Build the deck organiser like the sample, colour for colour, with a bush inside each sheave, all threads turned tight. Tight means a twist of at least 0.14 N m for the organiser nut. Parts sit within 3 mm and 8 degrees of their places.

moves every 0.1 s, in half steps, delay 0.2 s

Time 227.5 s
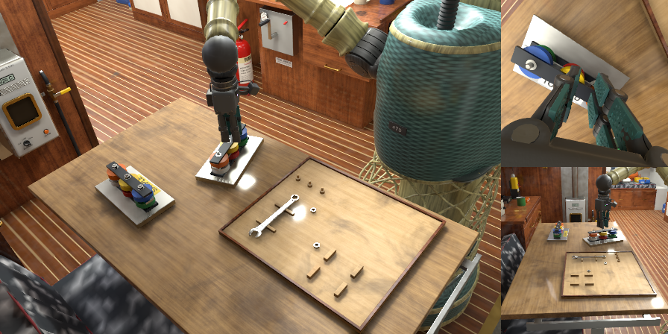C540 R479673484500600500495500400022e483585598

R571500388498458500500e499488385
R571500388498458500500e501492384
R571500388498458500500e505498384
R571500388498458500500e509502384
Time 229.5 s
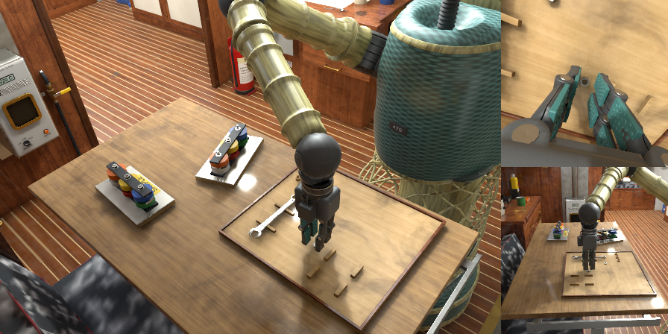C540 R525691410500600500579500439022e489594518

R502510500
R500510502
R500510500
R500510500
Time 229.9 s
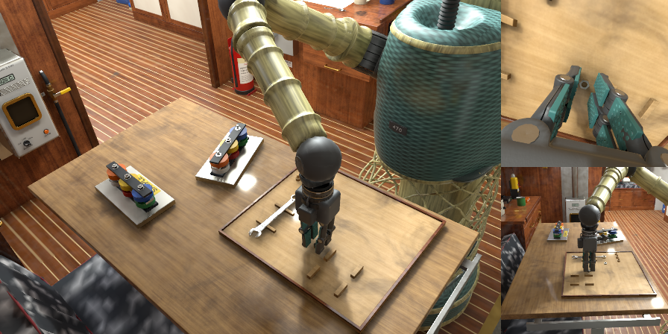C540 R526694411500600500579500439022e489595518

R502510500
R502510500
R500510500
R500510500
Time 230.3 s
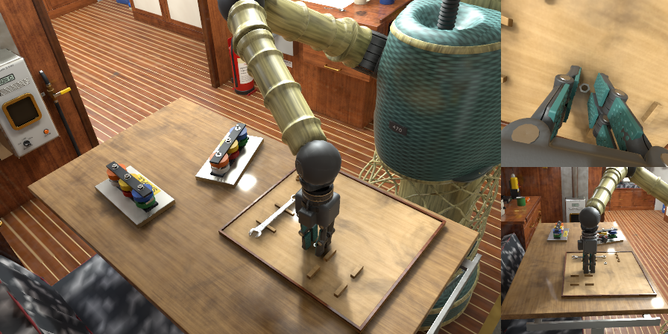C540 R526696411500600500579500439022e489595517

R500500500
hold
hold
hold
hold
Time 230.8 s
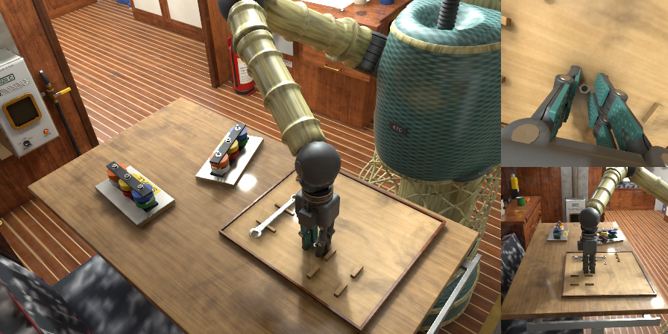C540 R526696411500600500579500439022e489595517

hold
R500500500500500500485
hold
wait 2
R500492500
